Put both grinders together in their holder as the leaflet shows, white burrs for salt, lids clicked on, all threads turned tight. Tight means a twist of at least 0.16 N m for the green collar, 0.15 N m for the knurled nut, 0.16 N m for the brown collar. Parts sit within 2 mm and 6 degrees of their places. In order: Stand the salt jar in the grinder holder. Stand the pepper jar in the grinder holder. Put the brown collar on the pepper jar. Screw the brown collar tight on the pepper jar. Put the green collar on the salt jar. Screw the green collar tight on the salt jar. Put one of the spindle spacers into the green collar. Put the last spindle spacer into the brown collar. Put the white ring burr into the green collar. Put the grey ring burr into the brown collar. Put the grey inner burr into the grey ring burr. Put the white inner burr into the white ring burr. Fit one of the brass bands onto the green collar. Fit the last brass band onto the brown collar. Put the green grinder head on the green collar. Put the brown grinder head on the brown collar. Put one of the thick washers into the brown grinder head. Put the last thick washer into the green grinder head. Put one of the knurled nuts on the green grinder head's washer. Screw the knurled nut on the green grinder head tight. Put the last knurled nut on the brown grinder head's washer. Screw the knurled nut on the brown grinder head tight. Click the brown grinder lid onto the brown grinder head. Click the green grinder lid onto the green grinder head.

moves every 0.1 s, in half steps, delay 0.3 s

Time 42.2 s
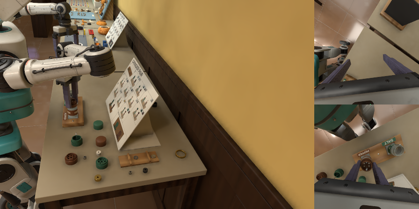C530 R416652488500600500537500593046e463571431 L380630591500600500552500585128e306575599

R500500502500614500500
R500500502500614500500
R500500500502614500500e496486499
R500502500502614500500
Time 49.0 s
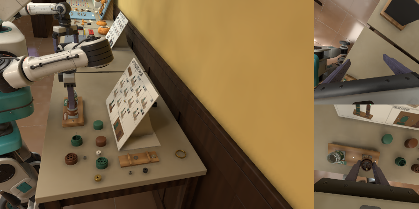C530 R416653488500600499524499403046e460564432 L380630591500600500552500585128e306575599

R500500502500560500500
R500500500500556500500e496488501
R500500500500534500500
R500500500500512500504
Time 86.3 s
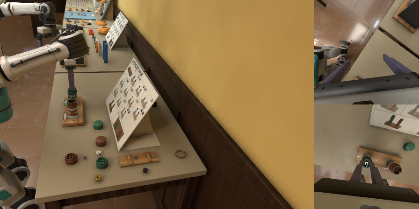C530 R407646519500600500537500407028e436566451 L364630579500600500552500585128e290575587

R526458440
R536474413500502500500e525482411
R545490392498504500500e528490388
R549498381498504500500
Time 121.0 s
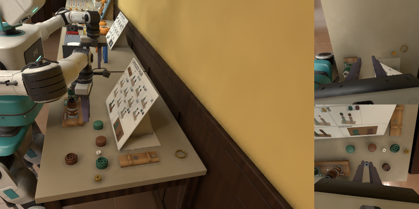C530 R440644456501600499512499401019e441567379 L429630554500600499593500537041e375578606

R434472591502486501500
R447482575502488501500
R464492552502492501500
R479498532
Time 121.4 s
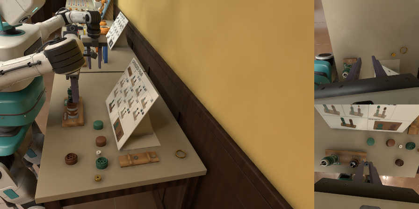C530 R424636478501600499524499403019e445559404 L429630554500600500593500537041e376578605

R489500515500498502500
R496502507
hold
R500500500
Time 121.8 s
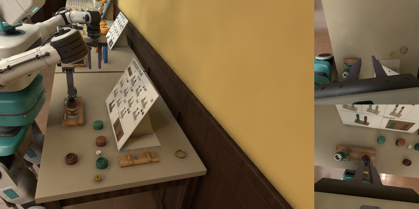C530 R417634488500600500528500404019e444557418 L429630554500600500593500537041e376578605

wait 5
R498500500
hold
hold
hold
hold
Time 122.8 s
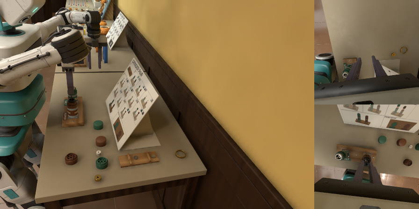C530 R416635488500600500529500404019e444557419 L429630554500600500593500537041e376578605

R500504500
R500508500
R500510500
R500510500
R500512500
R500512500
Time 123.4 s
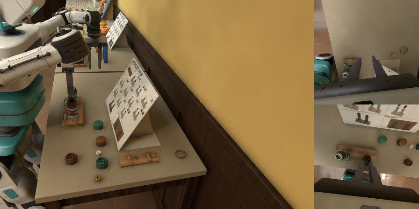C530 R416636488500600500529500404019e444557419 L429630554500600500593500537041e376578605

R498510500
R498510500
R500512500
R500512500
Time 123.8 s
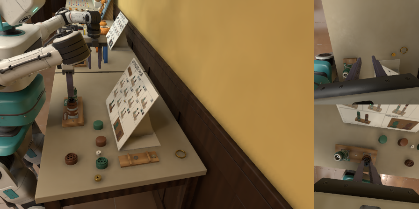C530 R416638488500600500529500404019e444558420 L429630554500600500593500537041e376578605

R500510500
R500510500
R500512500
R500512500
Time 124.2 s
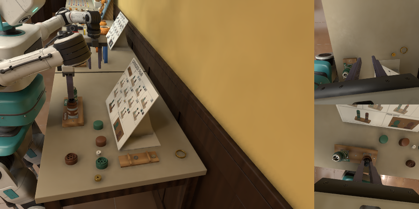C530 R416641488500600500529500404019e445559420 L429630554500600500593500537041e376578605

R498510500
R498508500
hold
hold
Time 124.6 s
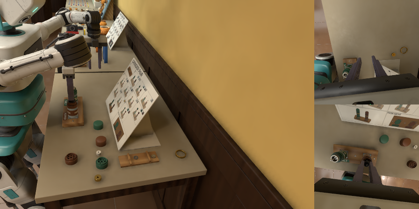C530 R416643488500600500529500404019e445561421 L429630554500600500593500537041e376578605

R500500500502500500511
hold
R500500500500500500500
hold
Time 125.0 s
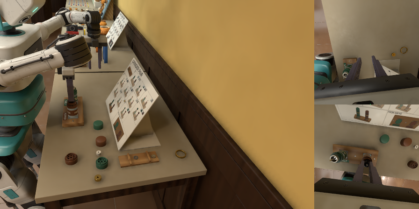C530 R416644488500600500529500404019e445561421 L429630554500600500593500537041e376578605

hold
hold
hold
R500492500
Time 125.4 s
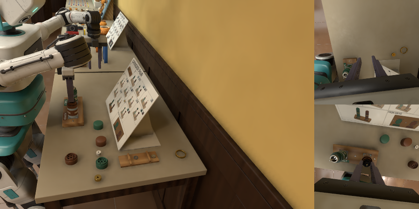C530 R416644488500600500529500404030e445561421 L429630554500600500593500537041e376578605

R500482500
R502466500
R502452500
R500454500
R498464500
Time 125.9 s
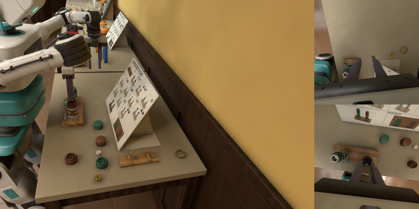C530 R416642488500600500529500404030e445560420 L429630554500600500593500537041e376578605

R500478500
hold
hold
hold
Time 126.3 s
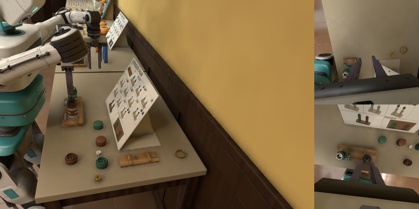C530 R416633488500600500529500404030e443556419 L429630554500600500593500537041e376578605

hold
B500500502
B497500513
B494500530
L496500501500498500500 B491500545
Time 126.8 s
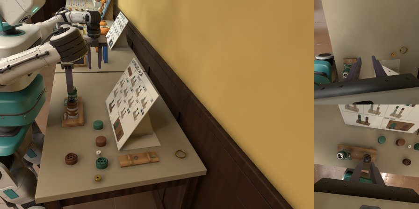C530 R416632488500600500529500404030e443556419 L429630554500600500593500537041e376578605

B490499550
L498500500 B491499545
R500500500 B494500531
B497500513
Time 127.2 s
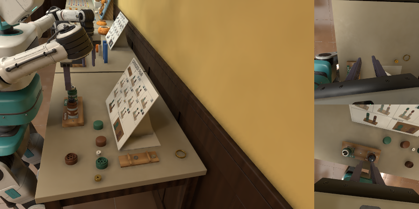C530 R411632494500600500539500408030e445556426 L416630561500600500588500547041e362578607

R502500500 L504500499
hold
hold
hold
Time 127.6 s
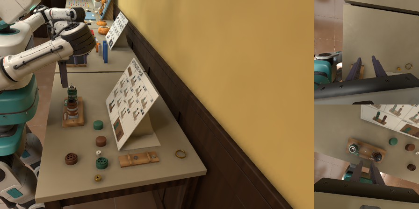C530 R406632498500600500546500411030e446556435 L406630565500600500584500554041e345578606

hold
hold
R504498493500500500506
R513498484
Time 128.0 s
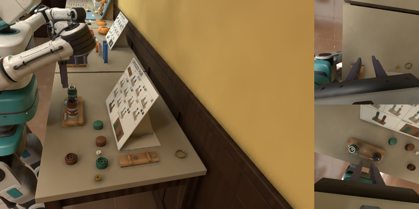C530 R406632498500600500545500411030e446556434 L407630565500600500584500554041e346578606

R530506464
R547520441
R560532425
R566540418
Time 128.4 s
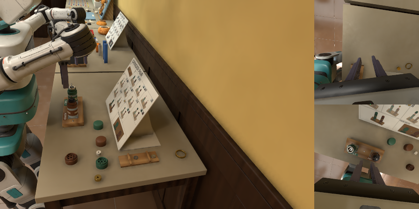C530 R409632495500600500546500411030e446556432 L407630565500600500584500554041e346578606

R567544413
R569544411
R569542413
R569542413
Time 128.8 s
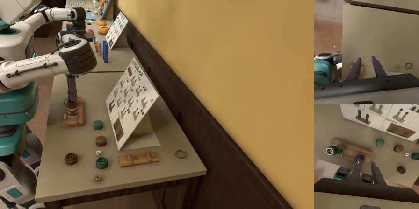C530 R422639478500600501545501411036e451562412 L407630565500600500584500554041e346578606

R569544413e470532402
R569544413
R571542414
R569544415
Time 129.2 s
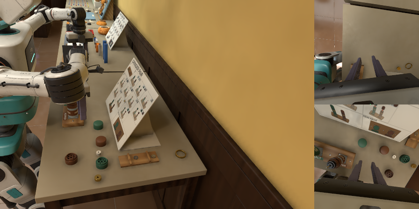C530 R438649459499600501546501411036e449572387 L407630565500600500584500554041e346578606

R561544423
R550542436
R533532459
R517522479
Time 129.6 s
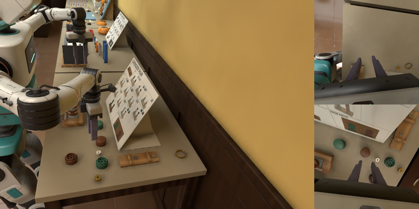C530 R453659440499600501545501411036e440580368 L407630565500600500584500554041e346578606

R506512492
hold
hold
R500498502500502500500
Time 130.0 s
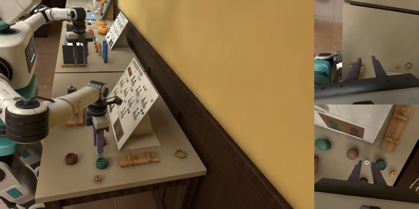C530 R459666432499600500546501411036e436584362 L407630565500600500584500554041e346578606

hold
R500500500
hold
hold
R500512500
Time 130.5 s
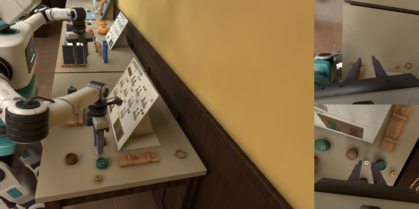C530 R459666432500600500545500411036e436584362 L407630565500600500584500554041e346578606

R498524500
R498526500e506502507
R500522500500500500478
R500512500
hold
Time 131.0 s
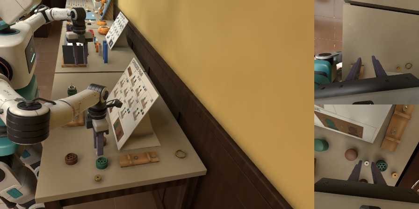C530 R459669432500600500545500411036e436585362 L407630565500600500584500554041e346578606

R500500500
R500498500 L502498500500500500523
R497490505 L508498500
R491478515 L521500501500496498500
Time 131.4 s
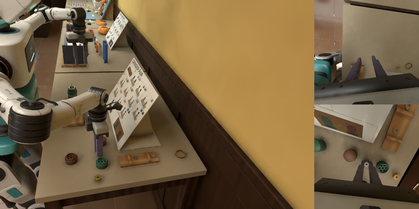C530 R459671432500600500545500411018e436585363 L407630565500600500584500554041e346577606

R478464536 L548510502498492499500
R465452558 L577522504498490499500
R456448579e540466560 L600532506497486497500
R447446592 L615536506495484495500
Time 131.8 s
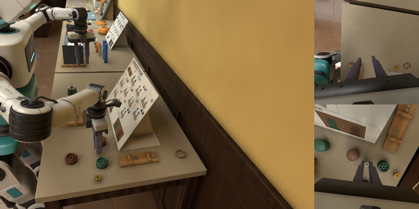C530 R457668434500600500545500411018e437584363 L411630565500600499583500556048e348577606

R442444599 L621532507495482495500e581498476
R442446599 L623526506497482495500
R442452599 L626522508498482492500
R441458601 L626522508498482492500
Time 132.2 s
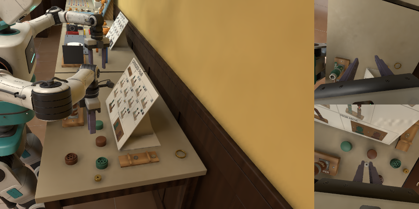C530 R447656452500600500545500411018e445578376 L434637566502600496577501564064e363578603

R439464604 L621528507496484493500
R440468606e503468619 L617540506496484493500
R438468606 L609558506498484492500
R438468606 L598570506500486492500
